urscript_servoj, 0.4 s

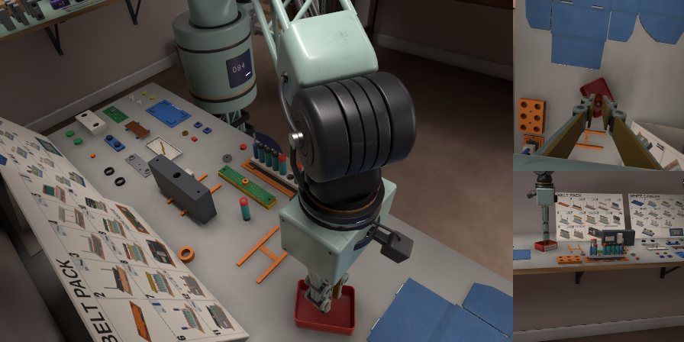R joints 31 65 50 0 66 -32, 929 -545 77, -1 0 -100, 1 -100 0, 17. Torso joints 144. Base. Camera 1051 -761 606, -54 46 -71, 71 70 -9
servoj([0.5449, 1.1300, 0.8668, -0.0007, 1.1504, -0.5507])
rq_move(231)
set_torso([0.144])
set_base([0.000, 0.000, 0.0000])

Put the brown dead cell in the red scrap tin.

servoj([0.5445, 1.1324, 0.8807, -0.0025, 1.1294, -0.5494])
rq_move(206)
set_base([0.000, 0.000, -0.0001])
